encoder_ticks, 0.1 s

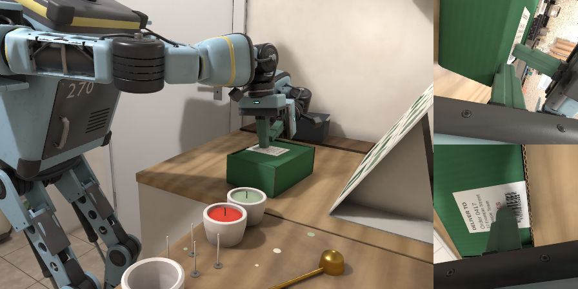R joints 108 -5 -85 58 75 -90 -10, 578 55 933, 12 -4 -99, -95 30 -13, 0. L joints 100 32 -95 54 -19 75 -14, 581 124 932, -21 -92 -33, -9 -32 94, 0. Torso joints 431. Base. Camera 748 -753 1185, -33 89 -30, 94 35 1
3281,1992,1077,2703,2903,1021,1929,0,3187,2410,966,2663,1836,2906,1893,0,431,0,0,2048

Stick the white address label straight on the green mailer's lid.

3279,1991,1074,2695,2899,1025,1924,0,3185,2408,964,2660,1833,2905,1892,0,430,0,0,2048
